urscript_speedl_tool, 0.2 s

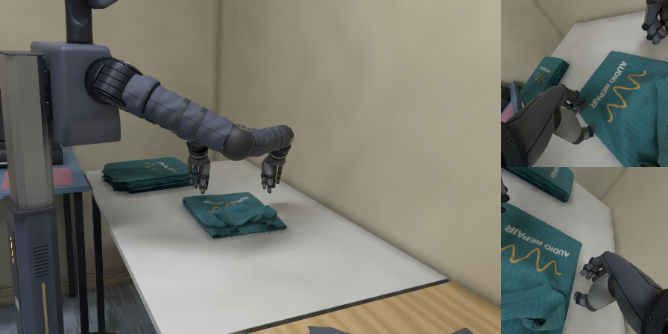R 85 500 1540, 1 100 -6, -18 6 98, 35, tips 15 22 124, 21 72 125, 4 72 125, -13 73 122, -27 74 109. L -135 499 1499, 1 100 -7, 3 -7 -100, 35, tips 15 -22 124, 21 -72 125, 4 -72 125, -13 -73 122, -28 -75 109. Base. Camera 603, 1 27 96, 100 -5 0

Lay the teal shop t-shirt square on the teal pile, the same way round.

speedl(in_tool([0.002, 0.010, 0.008, 0.04, -0.01, 0.04]), a=5) # right
rq_move(161) # right
set_thumb([0.000, 0.000, 0.000]) # right
set_index([0.000, 0.000, 0.000]) # right
set_middle([0.000, 0.000, 0.000]) # right
set_ring([0.000, 0.000, 0.000]) # right
set_little([0.000, 0.000, 0.000]) # right
speedl(in_tool([-0.006, -0.015, 0.000, 0.00, 0.02, -0.34]), a=5) # left
rq_move(162) # left
set_thumb([0.000, 0.000, 0.000]) # left
set_index([0.000, 0.000, 0.000]) # left
set_middle([0.000, 0.000, 0.000]) # left
set_ring([0.000, 0.000, 0.000]) # left
set_little([0.000, 0.000, 0.000]) # left
set_base([0.000, 0.000, 0.00])
